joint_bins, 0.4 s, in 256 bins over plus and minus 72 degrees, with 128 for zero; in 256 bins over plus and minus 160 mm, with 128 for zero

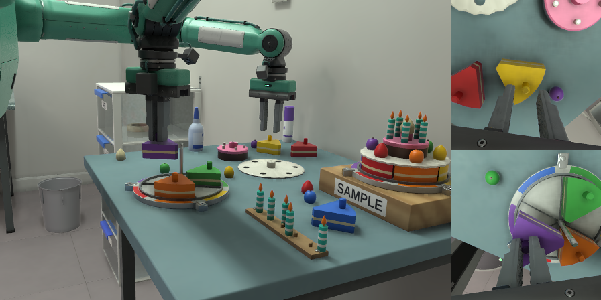R joints 110 29 -112 130 -83 70 51, 396 -81 101, -1 0 -100, 70 -71 0, 9. L joints 89 21 -95 66 92 -85 82, 726 126 66, -1 0 -100, -60 80 1, 27. Torso joints 560. Camera 248 -854 260, 33 91 -23, 94 -34 3

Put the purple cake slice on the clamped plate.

126 127 126 128 125 127 129 0 128 128 128 128 128 128 128 62 128
